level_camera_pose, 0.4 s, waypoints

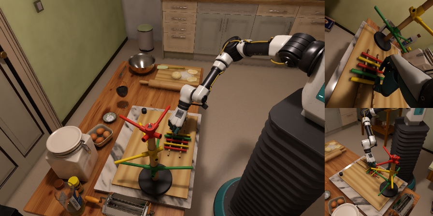R 57 877 744, -10 99 3, -48 -2 -88, 10, tips 18 29 107, 18 66 108, 7 43 74, -10 40 66, -21 39 60. Base. Camera 1712, -2 69 73, 100 3 0
R514719436490599503452498412010t500500500i500500500m500500500r500500500l500500500 B500500500

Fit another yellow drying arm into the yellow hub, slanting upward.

R518726440493594467480466408010t500501499
